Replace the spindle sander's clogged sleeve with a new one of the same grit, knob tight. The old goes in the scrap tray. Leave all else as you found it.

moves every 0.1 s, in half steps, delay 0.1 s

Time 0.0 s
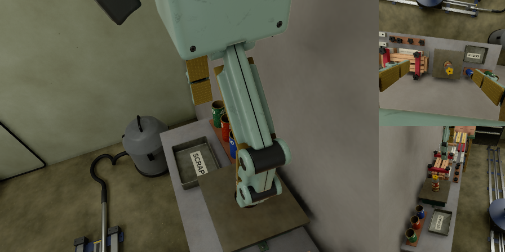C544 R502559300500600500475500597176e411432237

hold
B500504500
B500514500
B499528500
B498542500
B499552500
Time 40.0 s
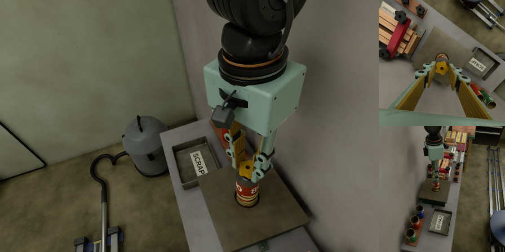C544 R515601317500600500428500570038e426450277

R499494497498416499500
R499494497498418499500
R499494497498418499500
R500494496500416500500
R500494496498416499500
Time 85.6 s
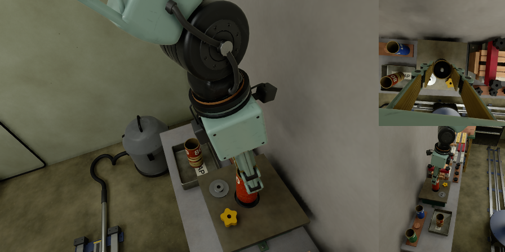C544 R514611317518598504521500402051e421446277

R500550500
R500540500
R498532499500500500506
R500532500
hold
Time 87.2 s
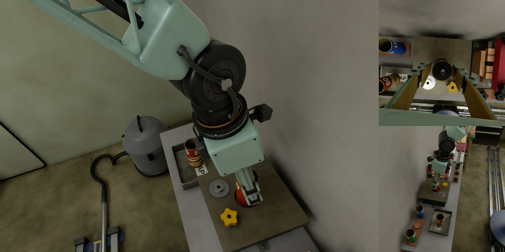C544 R514621317519598504521500402064e426452279

hold
hold
R500486500501500503500
R500470500500500504500
R500446500499500506500
R500430500498500508500
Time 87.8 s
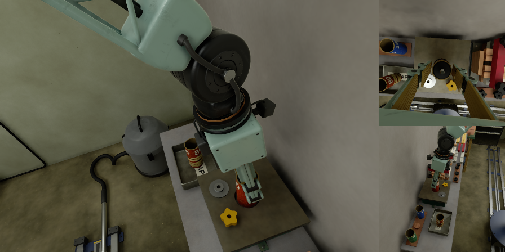C544 R514617317517598504521500402064e425450278

R500420500497500510500
R497424501497500510496
R482444509496498512500
R463464514498498512490
R440490525498496512500
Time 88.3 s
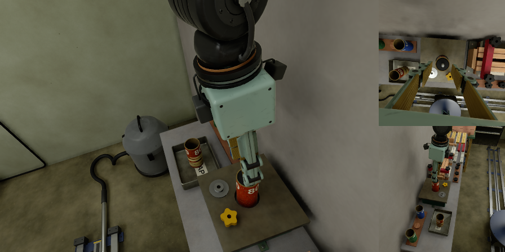C544 R512599318509600502522500402057e419444276

R427512527496494512497
R437548526496494512500
R457576518
R480594508499500506500
R490590502
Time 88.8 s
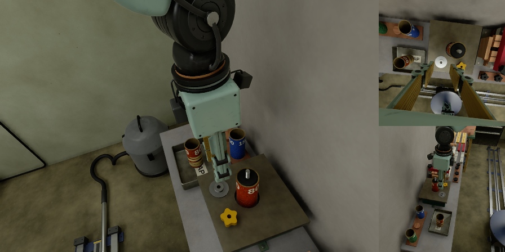C544 R497609323501600500525499403050e417445281

R499568502
R500544500
R500518500
hold
hold
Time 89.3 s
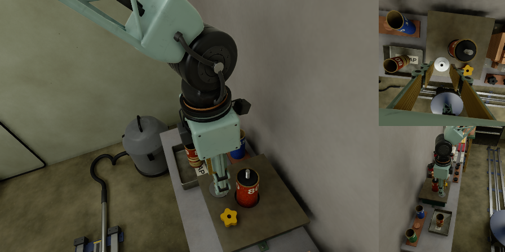C544 R497622324500600500525500403050e424453285

hold
R500512500500498500497
R500524500500498500489
R500538500
R498540499
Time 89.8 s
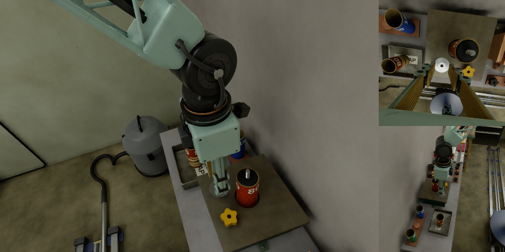C544 R497626324500600500526500403039e425454286

R500530500
R500516500
R500506500
hold
hold
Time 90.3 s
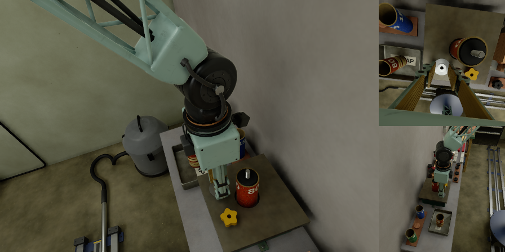C544 R497631324500600500526500403039e428458287

hold
R500500500500500500481
hold
hold
hold
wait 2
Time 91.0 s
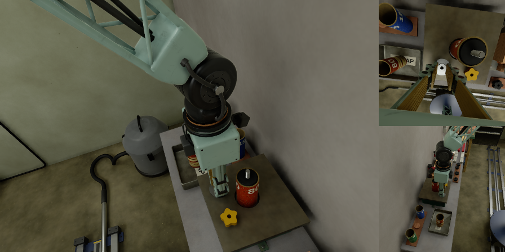C544 R497631324500600500526500403025e428458287

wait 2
R500482500
R500462500
R500428500
R502404501
R500386500
R504386497
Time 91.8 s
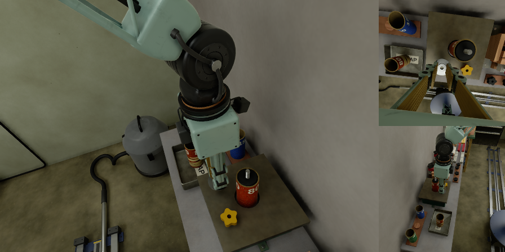C544 R497618324501600500526500403025e422451284

R520402492499502502500
R542422484499504502500
R570460474501506503500
R585492468501506503500
R570518474500506500500
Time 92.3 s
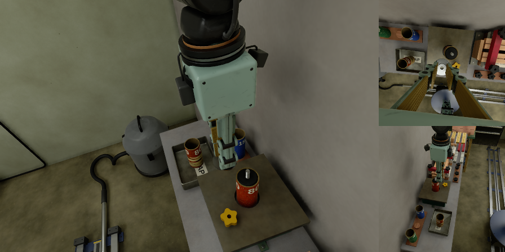C544 R504595321500600500523500403025e417444277

R541526486
R516518495
hold
hold
hold
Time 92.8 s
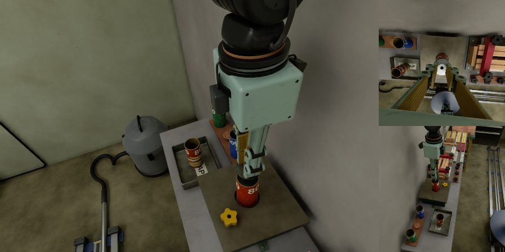C544 R515599317500600500521500402025e425449276

hold
hold
R498506499
R498512499
R500520500
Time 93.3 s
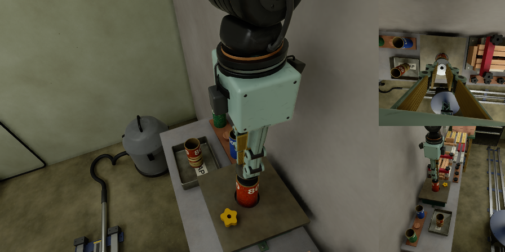C544 R514600317500600500521500402025e425449276

R500522500
R500528500
R500528500
R500522500
R500514500
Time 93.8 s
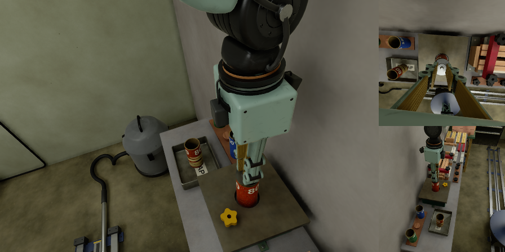C544 R514606317500600500521500402025e427452277

hold
hold
R500502500500500500513
hold
hold
hold
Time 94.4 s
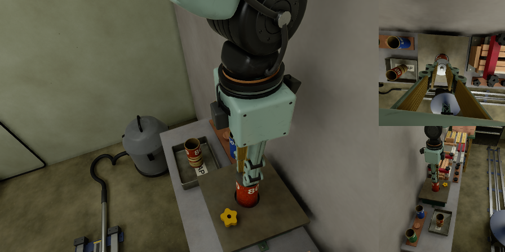C544 R514607317500600500521500402027e428453278

hold
hold
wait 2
R500486500
R499470497500500500503
R492456489
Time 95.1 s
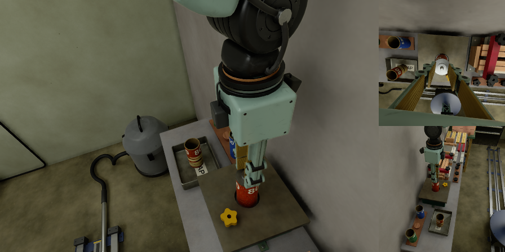C544 R514606317500600500521500402038e427452277

R482456479500502500509
R462472455
R447496438500504500504
R447534438
R460566456499504502500
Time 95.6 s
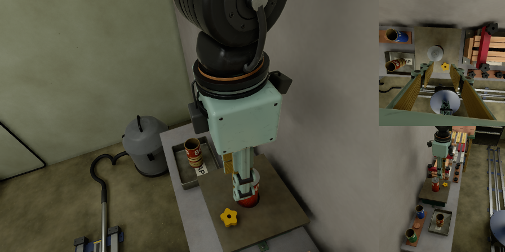C544 R506600306501600501519500402052e420443271

R479592475498502504500
R490594488
R497576496
R500550500
R500520500
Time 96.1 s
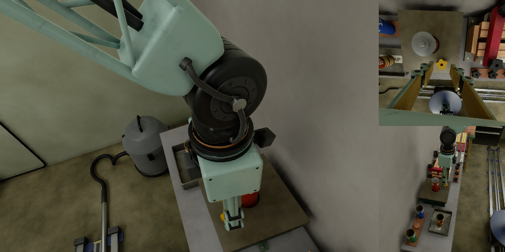C544 R501620302500600500518500402052e426449271

R499506502
hold
R500500500
R501502498
R500510500
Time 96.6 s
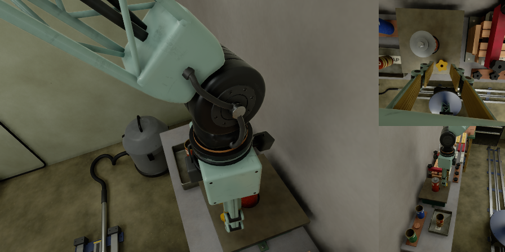C544 R501622302500600500518500402052e427450272

R500522500500500500497
R500536500
R500540500
R500532500
R500516500
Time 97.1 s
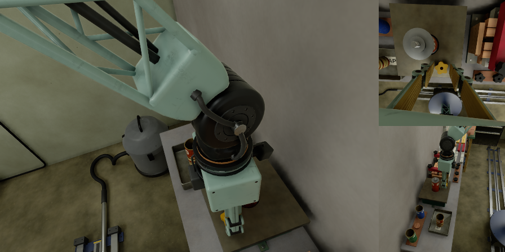C544 R501629302500600500518500402049e431454273

R500504500
hold
hold
R500500500500500500483
hold
hold
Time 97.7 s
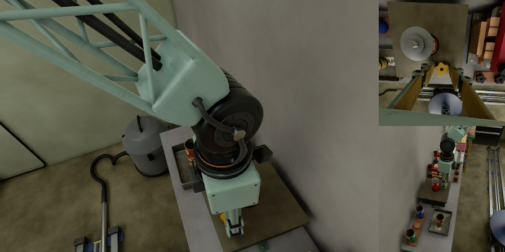C544 R501631302500600500518500402049e432455274

hold
hold
hold
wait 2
R500482500
R500460500
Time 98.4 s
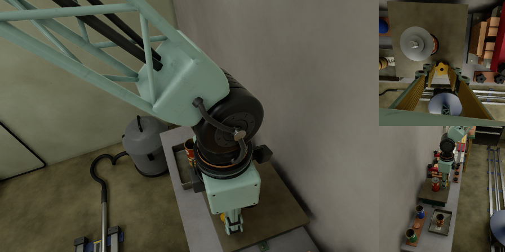C544 R501631302500600500518500402038e432455274

R498426499
R500404500
R500388500
R503388504
R518404518499498502500
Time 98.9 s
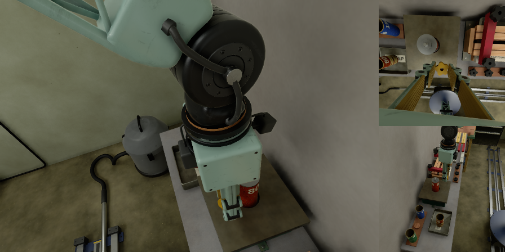C544 R501608302501600500518500402038e422444270

R532424537499494502500
R552460559499490502500
R560492570499488502500
R552518557500490500500
R530528534501494498500
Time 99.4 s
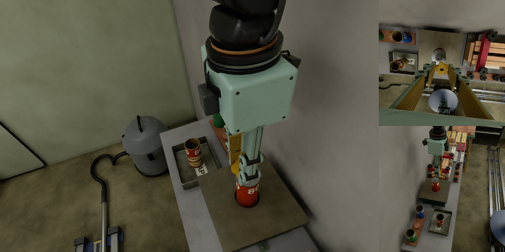C544 R512595314499600499525499403038e421445273

R511520513
hold
hold
hold
hold
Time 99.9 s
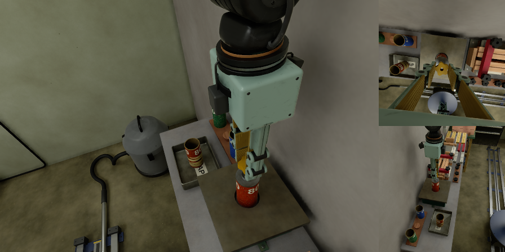C544 R514598317500600500526500403038e424449276

hold
R502506501
R502512501
R502518501
R500518500
R500514500
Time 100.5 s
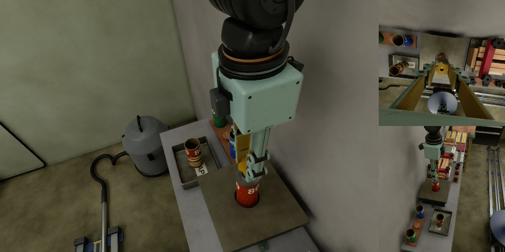C544 R515600317500600500526500403038e425450277

R500510500501504498500
R502506501501522498500
R502506501500544500500
R502506501500564500500
R502506501500578500500
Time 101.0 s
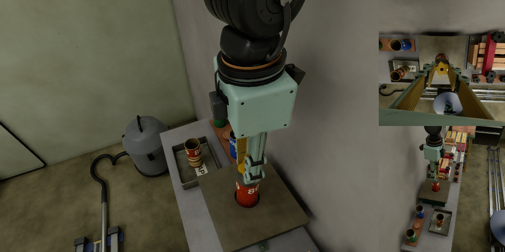C544 R515602317500600500511500401038e426451277

R502506501500584500500
R502506501500584500500
R502506501500584500500
R502506501500586500500
R502506501501586498500
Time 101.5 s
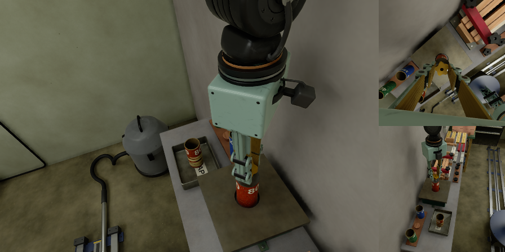C544 R515602317500600500442500419038e426451277

R502506501500584500500
R502506501500584500500
R502506501501586498500
R502506501501586498500
R502506501501586498500
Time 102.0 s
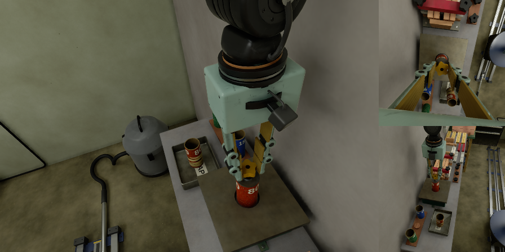C544 R514602317500600500402500482038e426451277

R502506501501584498500
R502506501501584498500
R502506501501586498500
R502506501500586500500
R502506501500584500500
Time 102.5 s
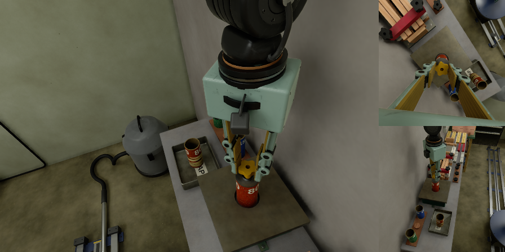C544 R514602317500600500417500555038e426451277

R502506501501584498500
R502506501501586498500
R502506501500586500500
R502506501500584500500
R502506501500584500500
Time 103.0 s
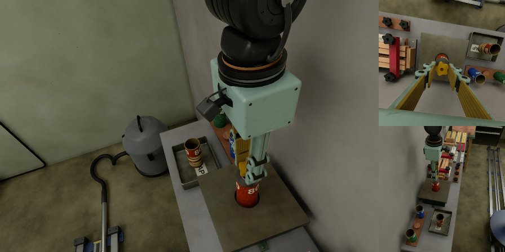C544 R514602317500600500478500598038e426451277

R502506501500586500500
R502506501500586500500
R502506501500584500500
R503506499500584500500
R503506499500586500500
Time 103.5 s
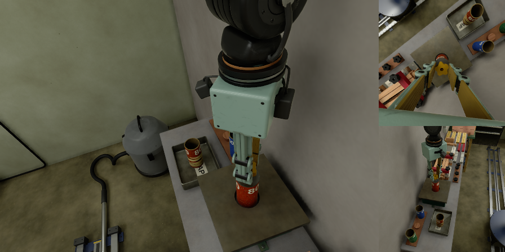C544 R514602317500600500551500586038e426451277

R502506501500586500500
R502506501500584500500
R502506501500584500500
R503506499500586500500
R503506499500586500500
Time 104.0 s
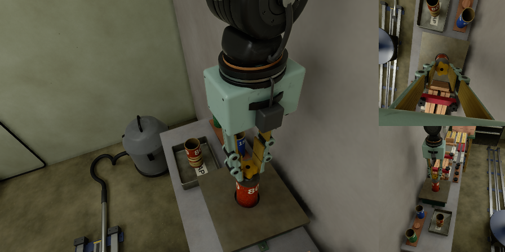C544 R514603317500600500596500526038e426451277

R503506499500586500500
R502506501500584500500
R502506501500584500500
R502506501500584500500
R503506499500578500500
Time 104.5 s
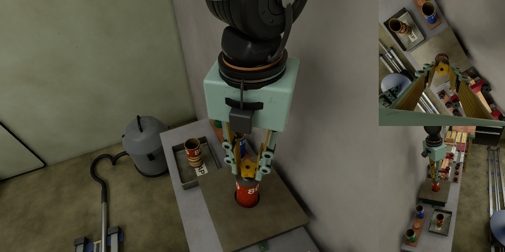C544 R515603317500600500588500452038e426451277

R502506501500566500500
R502506501500546500500
hold
hold
R502506501500502500511
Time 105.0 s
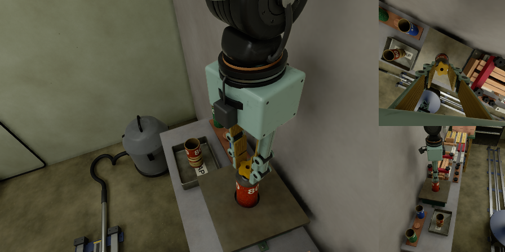C544 R515603317500600500555500417038e426451277

hold
R502506501500500500500
R500504500
hold
R500498500500486500500
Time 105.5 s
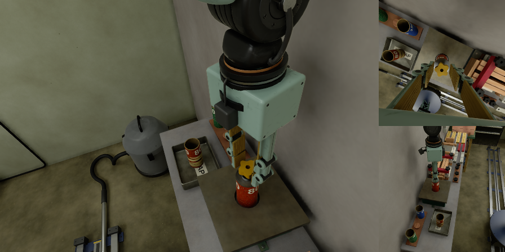C544 R515604317500600500555500416049e427451277

R500500500500464500500
R500500500500442500500
R500498500500428500500
R500500500500420500500
R500500500500416500500
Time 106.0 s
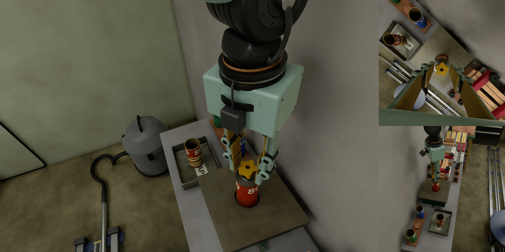C544 R515603317500600500582500442049e426451277

R500500500500416500500
R500500500500416500500
R500500500500416500500
R500498500500416500500
R500498500500418500500
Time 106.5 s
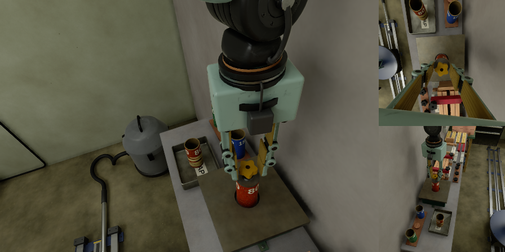C544 R515603317500600500599500515049e426451277

R500500500500418500500
R501500498500416500500
R501500498500416500500
R500500500500416500500
R499500502500416500500
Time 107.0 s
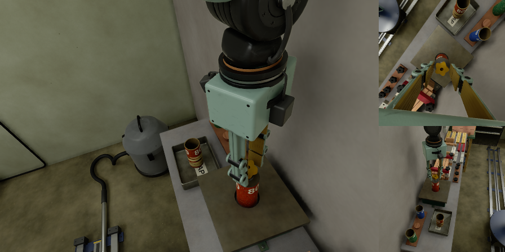C544 R515603317500600500561500579049e426451277

R500500500500416500500
R500500500500418500500
R500500500500418500500
R500500500500416500500
R500498500500416500500
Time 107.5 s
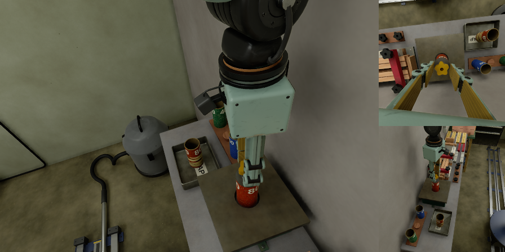C544 R515603317500600500489500599049e426451277

R500500500500416500500
R500500500500416500500
R500500500498418499500
R500500500498418499500
R500500500500416500500
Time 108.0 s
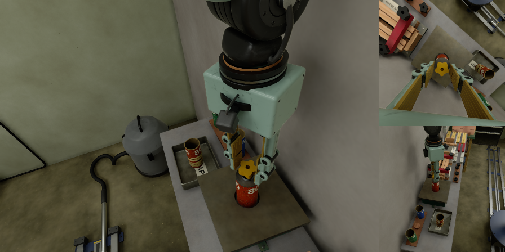C544 R515603317500600500423500564049e426451277

R501500498500416500500
R500498500500416500500
R499500502500416500500
R500500500500416500500
R501500498500418500500
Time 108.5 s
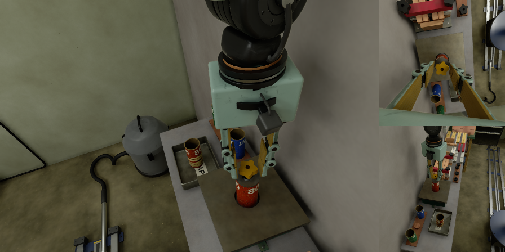C544 R515603317500600500400500493049e426451277

R500500500500418500500
R500500500500416500500
R500500500500416500500
R500498500500416500500
R500498500500418500500
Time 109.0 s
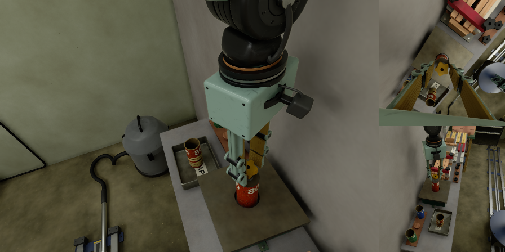C544 R515603317500600500433500426049e426451277

R500500500500416500500
R500500500500416500500
R500500500500420500500
R500500500500432500500
R500500500500448500500
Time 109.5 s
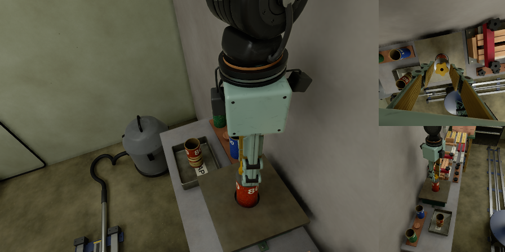C544 R515603317500600500502500400049e426451277

R500500500500472500500
hold
hold
R500500500500500500483
R500500500500500500500
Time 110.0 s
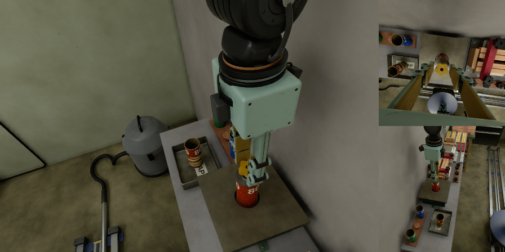C544 R515602317500600500527500404049e426451277

hold
hold
hold
hold
R500500500500506500500
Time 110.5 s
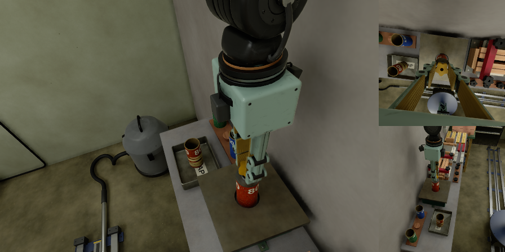C544 R515602317500600500527500404037e426451277

R500500500500526500500
R500500500500550500500
R500500500500568500500
R500500500500578500500
R500500500500582500500
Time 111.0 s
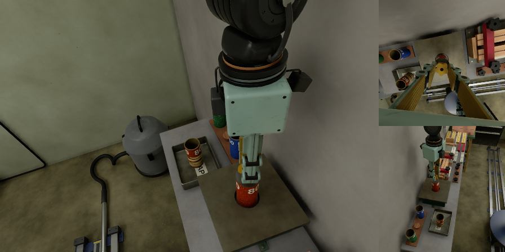C544 R515602317500600500488500401036e426451277

R500500500500584500500
R500500500500584500500
R500500500500584500500
R502500501500584500500
R502500501500584500500
